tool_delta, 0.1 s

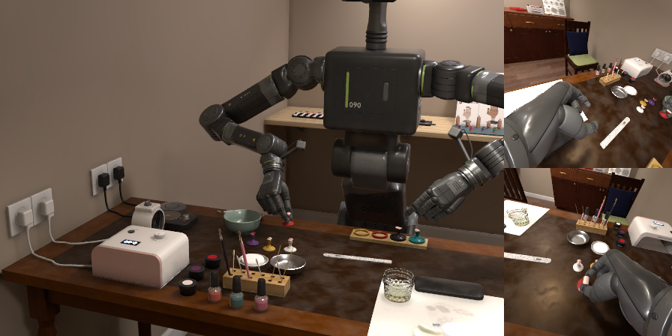R 100 595 1573, 40 89 -22, -48 0 -88, 0, tips 16 34 124, 17 53 126, 7 44 65, -10 41 58, -22 41 53. L 385 491 1349, -58 71 41, 58 0 82, 19, tips 15 -23 124, 16 -71 126, 6 -43 74, -10 -40 66, -21 -38 59. Base. Camera 662, 0 28 96, 100 0 0

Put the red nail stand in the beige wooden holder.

R540480507506500489500t502511497i502489496m500501499r500500499l500501499 L500500500500500500501t500501500i500500500m500500500r500500500l500500500 B500500500
